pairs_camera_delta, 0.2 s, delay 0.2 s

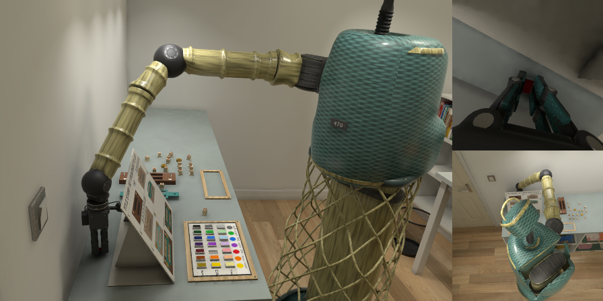R -411 311 1205, -9 92 37, 34 38 -86, 18. Base. Camera 799, 9 -92 -37

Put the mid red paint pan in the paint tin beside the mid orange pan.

position x=+1 y=-7 z=-3 rotation rx=+0.1 ry=-0.5 rz=-0.2 grip=-18 | base forward=+0 left=+0 turn_left=+0.0
